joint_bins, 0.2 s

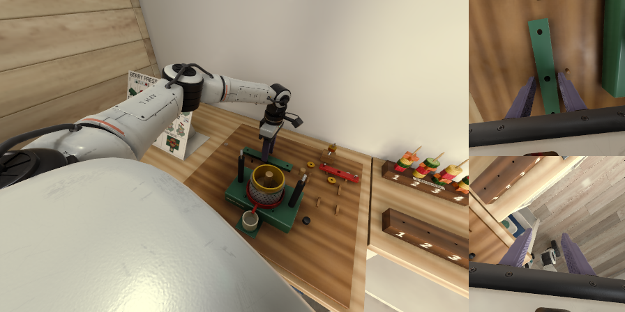R joints 122 46 -124 94 -69 79 69, 490 -279 205, 0 0 -100, -50 -87 0, 60. L joints 87 38 -106 58 -82 74 -55, 585 334 44, 0 0 -100, -97 -25 0, 46. Torso joints 378. Base. Head 46 45. Camera 126 59 550, 49 51 -71, 72 -69 0

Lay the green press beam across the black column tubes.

128 128 128 128 128 128 128 120 124 126 128 125 127 124 127 92 128 128 128 128 128 128
